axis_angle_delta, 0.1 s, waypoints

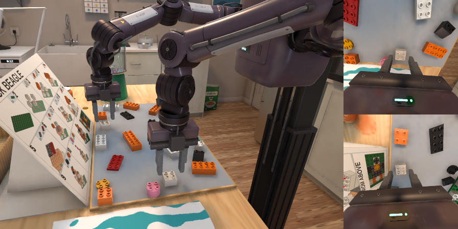R 626 -81 55, 0 0 -100, -98 -19 0, 44. L 473 246 54, 0 0 -100, -100 1 0, 44. Base. Camera 615 698 410, -26 -87 -41, -96 27 5

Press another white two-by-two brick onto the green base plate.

right position: 0.0 0.0 0.0; rotation: -0.80 0.23 0.55 0.4
left position: -0.1 -0.2 0.0; rotation: 0.59 0.16 0.79 0.7
base: 0.0 0.0 0.0
